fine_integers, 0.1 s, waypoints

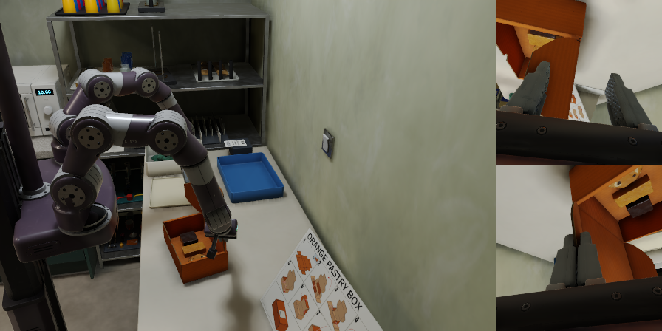R 451 -171 990, 27 52 -81, -88 47 0, 6. L 476 170 987, 3 -58 -81, 100 4 0, 68. Base. Camera 98 -1112 1803, 37 80 -48, 91 -41 2
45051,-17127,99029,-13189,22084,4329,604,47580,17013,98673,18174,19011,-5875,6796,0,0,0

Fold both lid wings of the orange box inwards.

45052,-16973,99013,-13205,22088,4312,0,46437,12044,98673,17918,19221,-5849,6799,25,-10,-4
